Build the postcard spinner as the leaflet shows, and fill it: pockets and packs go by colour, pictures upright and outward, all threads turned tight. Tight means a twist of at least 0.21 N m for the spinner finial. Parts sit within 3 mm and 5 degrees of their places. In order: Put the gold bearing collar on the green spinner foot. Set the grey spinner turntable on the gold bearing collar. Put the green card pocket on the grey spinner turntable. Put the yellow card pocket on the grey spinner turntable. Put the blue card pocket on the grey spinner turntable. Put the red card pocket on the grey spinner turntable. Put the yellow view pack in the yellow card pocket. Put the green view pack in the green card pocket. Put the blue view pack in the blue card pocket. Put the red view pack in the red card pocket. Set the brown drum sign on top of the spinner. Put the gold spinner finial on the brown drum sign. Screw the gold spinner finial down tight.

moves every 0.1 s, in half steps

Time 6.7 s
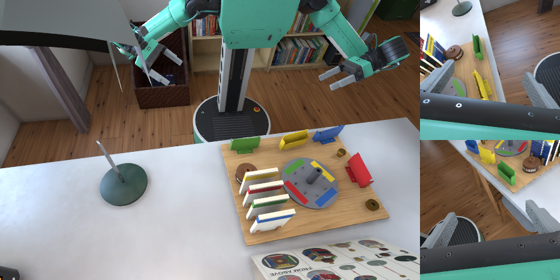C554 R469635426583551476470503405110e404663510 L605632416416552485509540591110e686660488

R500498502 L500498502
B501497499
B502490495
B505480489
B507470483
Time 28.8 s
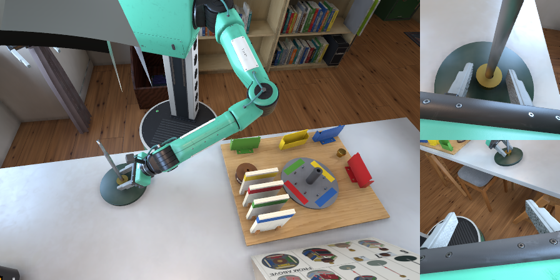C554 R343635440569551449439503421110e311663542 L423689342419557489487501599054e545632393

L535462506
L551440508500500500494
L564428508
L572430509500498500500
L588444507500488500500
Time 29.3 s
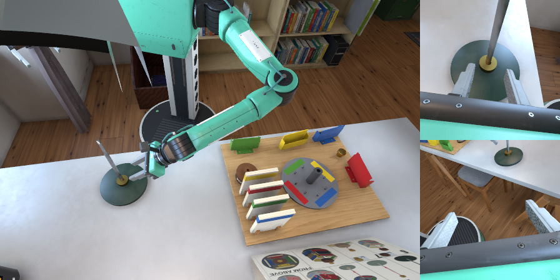C554 R343635441569551449439503421110e311663542 L439674344419558488486500599048e559623397

L606464507500476500500
L622480509500468500500
L628490510500464500500e589454569
L630492508500462500500e584458576
L630492508500462500500e579470583
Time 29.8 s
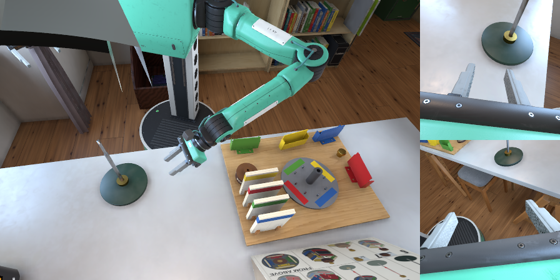C554 R343635440569551449439503421110e311663542 L471669346427557464456500590048e582612415

L630492510500462500500e571478586
L630494510500462500500
L632492510500462500500
L632492510500462500500
L632494510500462500500
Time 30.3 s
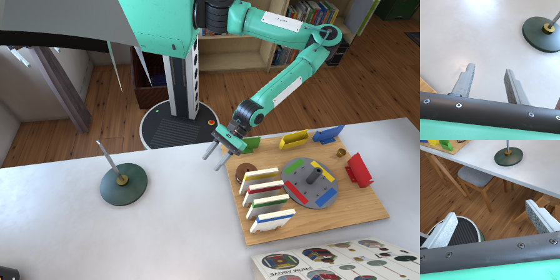C554 R343635441569551449439503421110e310663542 L506668349443557441428500569048e600609441

L632492510500462500500
L632492510502462500500
L632492510500462498500
L634492511500462498500
Re500500502 L633490514500462500500e514500583
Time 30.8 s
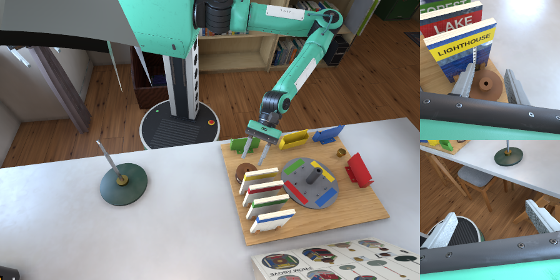C554 R343635440569551449439503421110e310663542 L541666352467557425409500541048e607607465

L633492514500462500500
L633492514500462500500
L635494513500462498500
L635492515500462498500
L629492516500462500500
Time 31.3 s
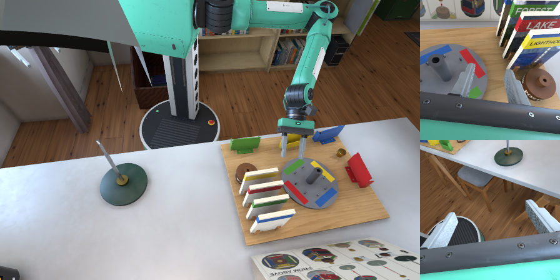C554 R343635440569551449439503421110e310663542 L577665356494558418400500507048e609608484

L623492515500464500500e500510544
L598492512500472498500
L568494510500480498500
L537496505500490500500
L514498502500496500500
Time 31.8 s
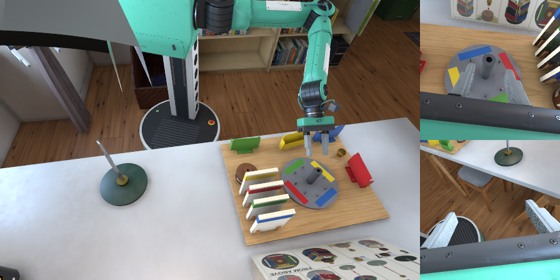C554 R343635440569551449439503421110e310663542 L596664358509558419401500488048e608609491

hold
hold
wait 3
L497496504
hold
L498498502
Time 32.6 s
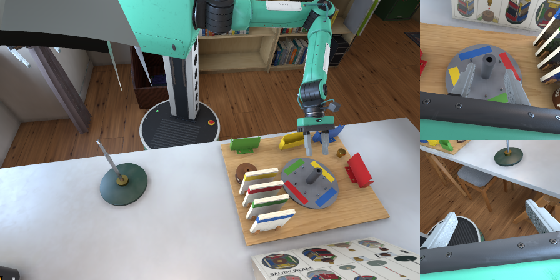C554 R343635440569551449439503421110e310663542 L596663358510558419401500488048e608609491

hold
hold
Re509492505 L501508492e500490484
L502520482
L504534467
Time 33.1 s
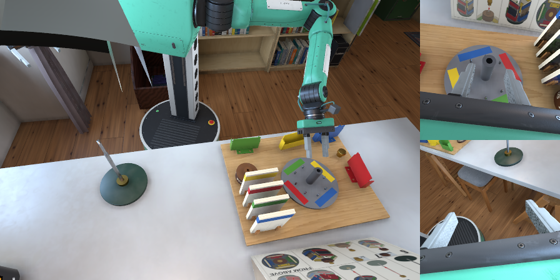C554 R343634441569551449439503421110e311662542 L596665356510558419401500488048e609608488

L503546459
L503546457
L503542463
L505534473
L501524480
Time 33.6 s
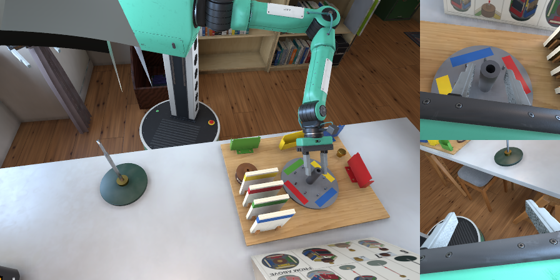C554 R343635440569551449439503421110e311662542 L597677346510558419401500488048e608609474

L500514488
L501506494
L500502500
hold
hold
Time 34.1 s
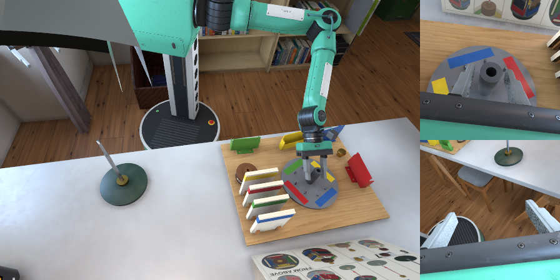C554 R343635440569551449439503421110e311662543 L597680344510558419401500488048e608609471

L500498502498500500460
L500498502498500500460
L500498502500500500460
L498496500500500500490
L498496500500500500490
L498496500500500500490
hold
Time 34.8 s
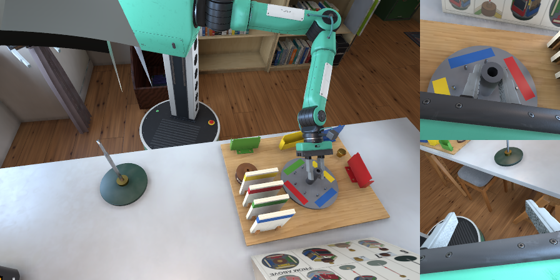C554 R343635440569551449439503421110e311662542 L597680343510557419401499488027e608609471

hold
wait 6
L498480502
L496458502
L490428501500502498500
L482400502500504500500
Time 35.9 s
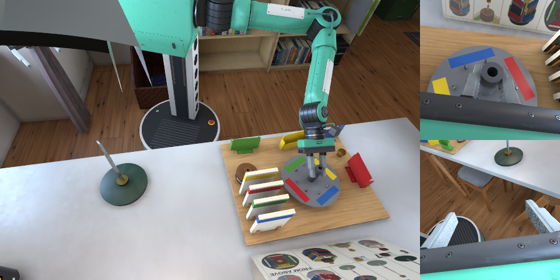C554 R344635440569551449439503421110e311663543 L597673343510558419401500488027e608608474

L474382499498506500500
L468378498498506500500e502500520
L455380498498510500500e501502508
L439388496498514500500e499504494
L414410493498518500500
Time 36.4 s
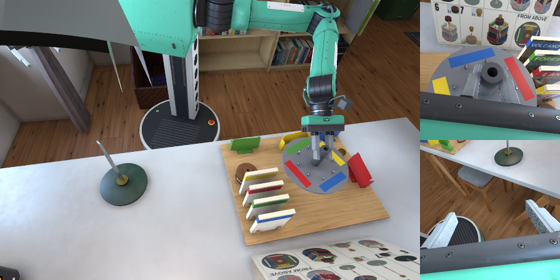C554 R344634440569551449439503421110e311663542 L586643343503558418400500496027e609608477

L390438492500524500500
L376462491500528500500
L370476492498528500500
L368484494498528500500
L370484494500528500500
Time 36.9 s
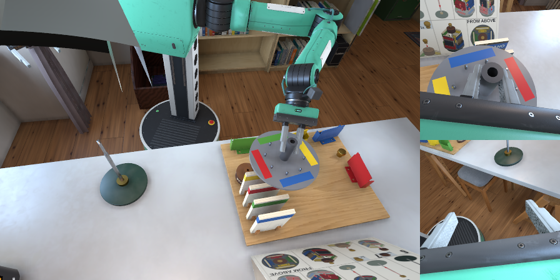C554 R343635440569551449439503421110e311663542 L555633340484557420402500520026e607606466

L368484494500530502500
L370484494500530502500
L371484496500530500500
L371484496498528500500e470488421
Re502496502 L371484496498528500500e466484420
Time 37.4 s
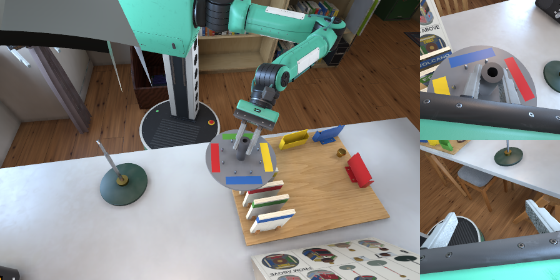C554 R343635440569551449439503421110e311662543 L520630337463558427411500545026e602604447

L371484496500528500500e462484418
L371482496500530500500e455488415
L371482496500530500500e449484416
L372484496500528502500
L372484496500528502500
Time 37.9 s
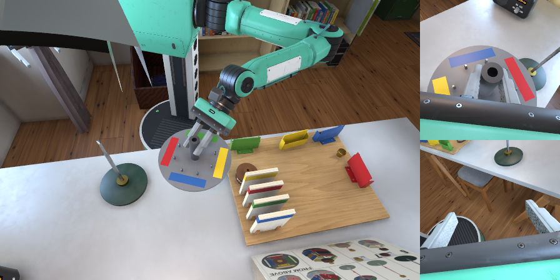C554 R343635440569551449439503421110e311663543 L486627335445558440426499567026e590600424

L381484499498526500500
L389484500498524500500e433488430
L419488500500518500500e452490452
L452490500500512502500e468496470
L480494502e484500486
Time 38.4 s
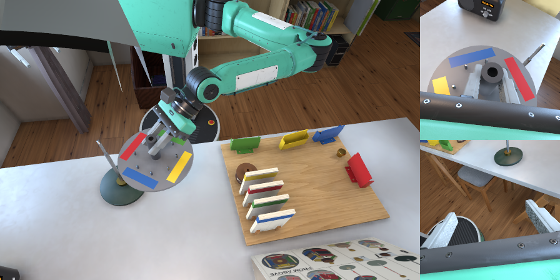C554 R343635440569551449439503421110e311663543 L460624334434558451440499580026e576598409

L498496502498502500500e496498497
hold
L502496502500500500500
L500494502
L495482505
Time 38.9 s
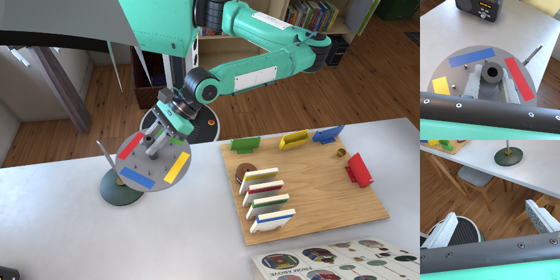C554 R343635440569551449439503421110e311663543 L460624334434558452440499580026e576598408

L489464505
L479440507500500498500
L465424506
L443432511
L423454514e441466463
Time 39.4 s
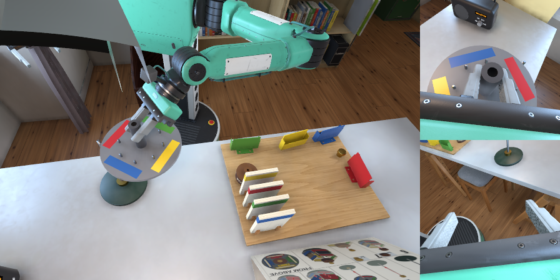C554 R343635440569551449439503421110e311663543 L452610335435559452440500580026e569592404

L409480517e433472460
L405494518500500500500e426480459
L405500518e425486461
L413500517e429488467
L435508514
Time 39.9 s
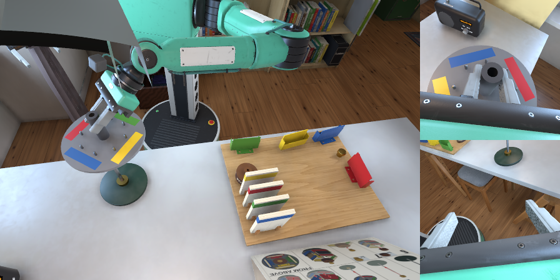C554 R343635440569551449439503421110e311663543 L427609339435559452441500580026e551586394

L463516509
L487526506
L499532504
L502546504
L504554503
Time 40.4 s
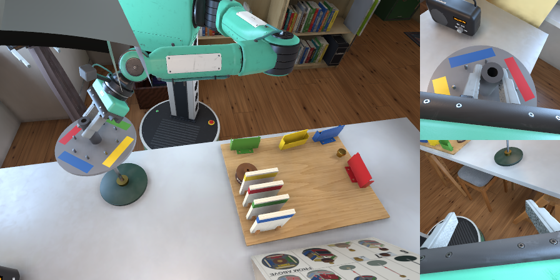C554 R343635440569551449439503421110e311663543 L421617339435559452440500580026e546590391

L504562503e500528496
L502558504e498524496
L502546504
L502528504
L504514501
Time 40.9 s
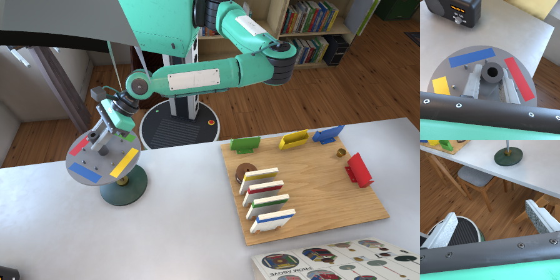C554 R343635440569551449439503421110e311663543 L421630340435558452441500580027e547596390

hold
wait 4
L504504501
hold
L504502500
L504500500
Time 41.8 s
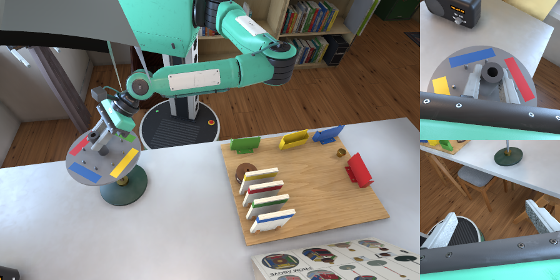C554 R343635441569551449439503421110e311663543 L421630340434558452441499581026e547596390

L502500500
L502500502
L502500504
hold
L505500505
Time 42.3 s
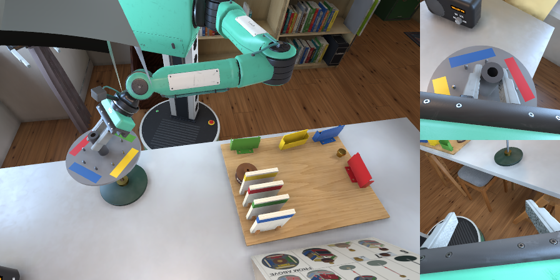C554 R343635440569551449439503421110e311663543 L421630340435558452441500580026e547596390

hold
L504498503
L504498501
hold
L504496501
L502498502
